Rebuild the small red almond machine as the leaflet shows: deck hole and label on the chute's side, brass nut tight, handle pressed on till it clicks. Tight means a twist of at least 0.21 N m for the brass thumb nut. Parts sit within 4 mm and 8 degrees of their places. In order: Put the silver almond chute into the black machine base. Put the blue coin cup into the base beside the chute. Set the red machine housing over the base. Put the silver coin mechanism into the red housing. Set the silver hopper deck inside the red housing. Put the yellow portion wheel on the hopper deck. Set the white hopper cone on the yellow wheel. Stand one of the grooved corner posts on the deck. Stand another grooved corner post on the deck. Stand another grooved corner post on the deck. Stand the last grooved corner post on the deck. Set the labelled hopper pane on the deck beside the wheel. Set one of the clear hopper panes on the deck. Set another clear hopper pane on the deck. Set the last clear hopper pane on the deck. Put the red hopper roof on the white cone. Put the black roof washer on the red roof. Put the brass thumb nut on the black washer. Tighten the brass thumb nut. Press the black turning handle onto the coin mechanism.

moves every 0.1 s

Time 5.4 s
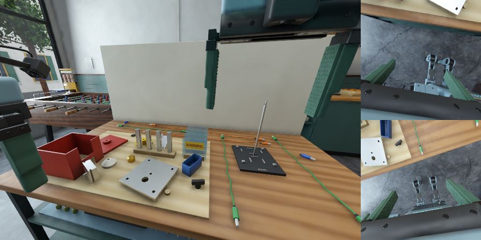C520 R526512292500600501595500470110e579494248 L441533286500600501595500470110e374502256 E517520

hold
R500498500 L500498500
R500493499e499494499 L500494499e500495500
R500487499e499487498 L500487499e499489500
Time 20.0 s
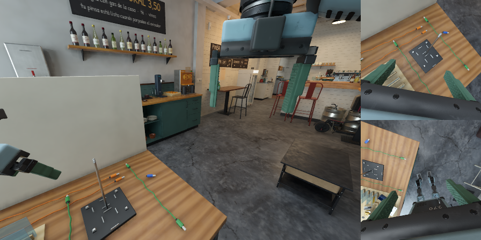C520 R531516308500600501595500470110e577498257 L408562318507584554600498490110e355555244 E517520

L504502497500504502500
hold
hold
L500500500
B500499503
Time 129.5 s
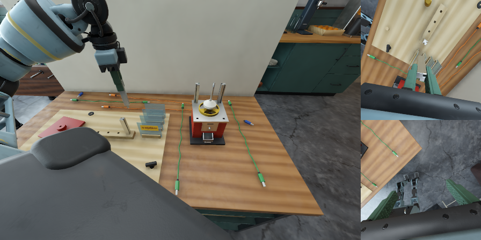C545 R600531255501600501585500447110e627512191 L453561351500600500470500595018e390536319 E532545

L563502499500476500500e544488530
L564501499501475499500e548487527
L564501499500475499500e551488524
L563501500500476499500e552488520
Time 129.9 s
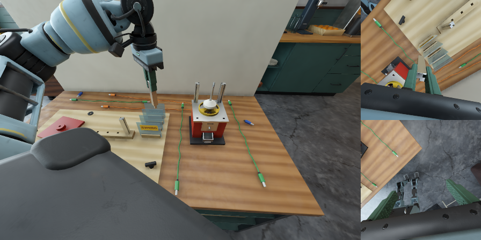C545 R600531255501600501585500447110e627512191 L480561350500600500438500578018e410530330 E532545

L564502500500476500500
L564502499501475500500
L564501499501475500500
L564500500501475500500
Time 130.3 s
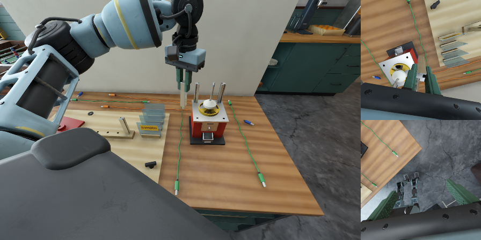C545 R600531255501600501585500447110e626512191 L507561350500600500414500551018e434526336 E532545

L564501500500476499500
L564501499500476499500
L563503500501476500500
L559508500501477500500
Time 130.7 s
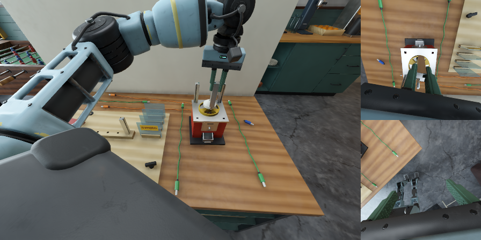C545 R600531255501600501585500447110e627512191 L535561350500600500401500517018e462524334 E532545

L542521500501484499500
L522531501501491499500e517510496
L507524502e505508500
L501509501
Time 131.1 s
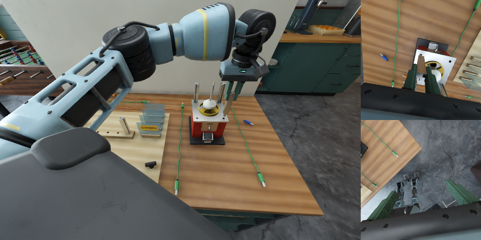C545 R600531255501600501585500447110e627512191 L547571350500600501400500501018e473527331 E532545

hold
hold
L500504500
L499509500500499500500
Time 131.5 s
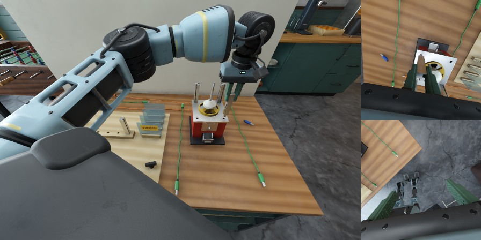C545 R600532255501600501585500447110e627512191 L547572350501600501400501501018e473528331 E532545

L499512500
L500511500
L500511500
L500510500
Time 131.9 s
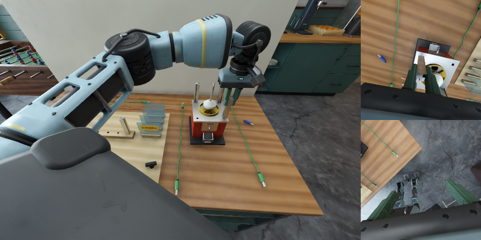C545 R600532255501600501585500447110e627512191 L547577350501600501400501500018e473530332 E532545

hold
hold
hold
L500502501500500500512
hold
